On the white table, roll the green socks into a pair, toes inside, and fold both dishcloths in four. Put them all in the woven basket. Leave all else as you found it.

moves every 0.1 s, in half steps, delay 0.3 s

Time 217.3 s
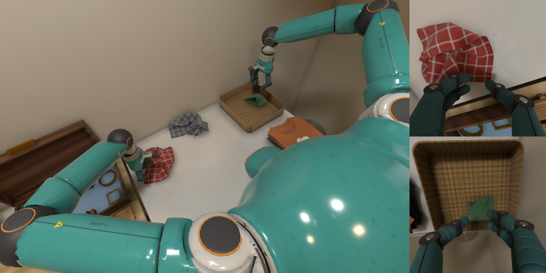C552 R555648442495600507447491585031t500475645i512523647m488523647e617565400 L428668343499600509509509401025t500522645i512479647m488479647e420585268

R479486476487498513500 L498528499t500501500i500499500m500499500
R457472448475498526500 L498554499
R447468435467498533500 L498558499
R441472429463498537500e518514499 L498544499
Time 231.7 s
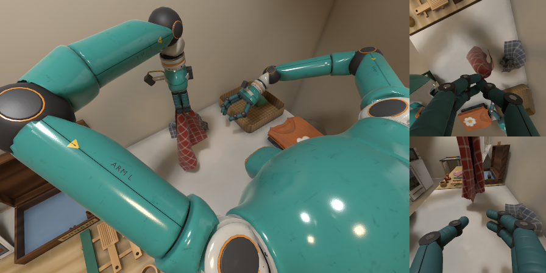C552 R515643391423541451447500585031t500475645i512523647m488523647e629599399 L478601359500600500488500599000t500506645i512497647m488498646e442541293

hold
hold
hold
hold
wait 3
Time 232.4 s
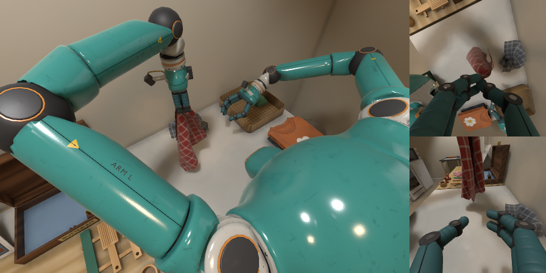C552 R515643391423541451447500585031t500475645i512523647m488523647e629599399 L478601359500600500488500599000t500506645i512497647m488498646e442541293

hold
hold
hold
hold
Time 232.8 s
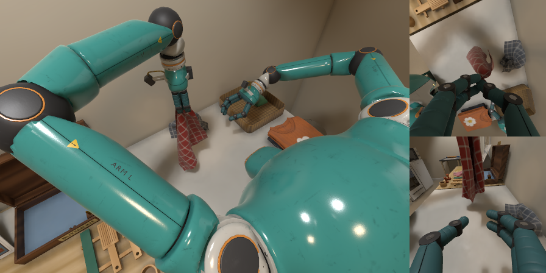C552 R515643391423541451447500585031t500475645i512523647m488523647e629599399 L478601359500600500488500599000t500506645i512497647m488498646e442541293

hold
hold
hold
hold
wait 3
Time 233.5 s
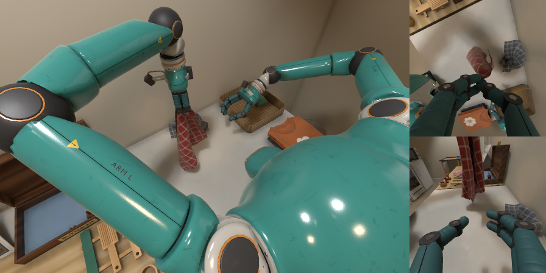C552 R515643391423541451447500585031t500475645i512523647m488523647e629599399 L478601359500600500488500599000t500506645i512497647m488498646e442541293

hold
hold
hold
hold
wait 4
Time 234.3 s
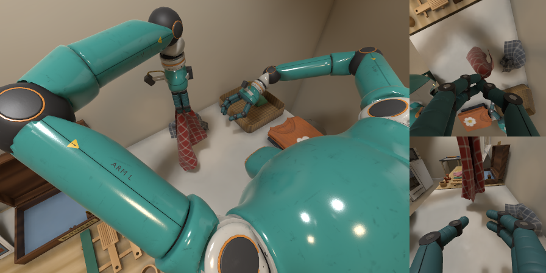C552 R515643391423541451447500585031t500475645i512523647m488523647e629599399 L478601359500600500488500599000t500506645i512497647m488498646e442541293

hold
hold
hold
hold
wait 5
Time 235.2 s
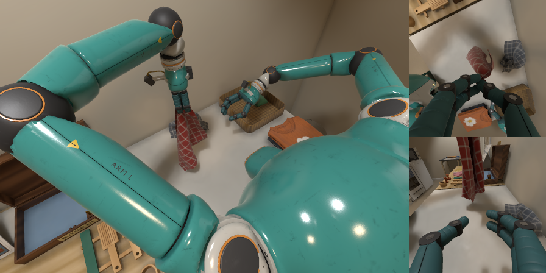C552 R515643391423541451447500585031t500475645i512523647m488523647e629599399 L478601359500600500488500599000t500506645i512497647m488498646e442541293

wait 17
Rt500497500i500503500m500503500 L500498503500524500500
Rt500496500i500504500m500504500 L500494503500550500500
Ri500504500m500504500 L499494502500566500500e494508501
L499494502500574500500
L499494502500578500500
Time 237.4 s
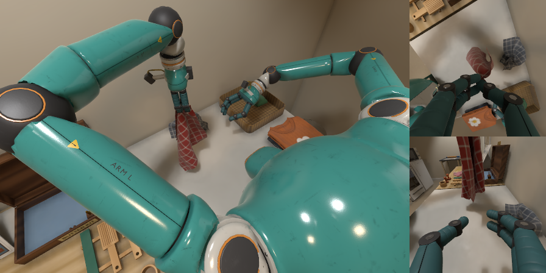C552 R515643391423541451447500585034t500473646i512525647m488525647e629599399 L478600359500600500507500600000t500506645i512497647m488497646e442542294

L499496502500580500500
L499498502501580498500e493514505
L499498502501578498500
L499500502500578500500
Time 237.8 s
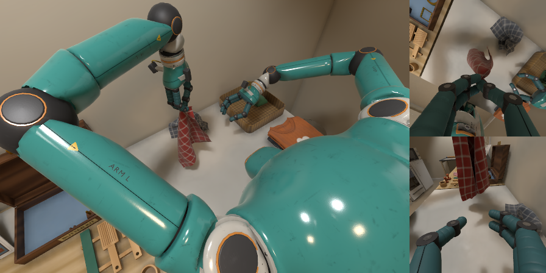C552 R515643391423541451447500585039t500471646i512528647m488528647e629599399 L478599360500600500561500579000t500506645i512498647m488497647e440545295

L499502502500580500500
L499500502500580500500e495512503
L498500503500580500500
L500500503500580500500
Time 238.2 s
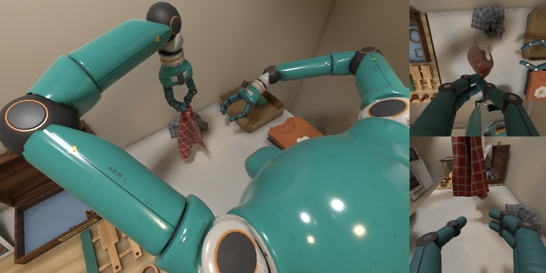C552 R515643391423541451447500585039t500471646i512528647m488528647e629599399 L477599360500600500595500531000t500506645i512498647m488497647e439549297

L500502503501578498500
L499502502501578498500e495512503
L496504502500578500500
L499504502502578501500
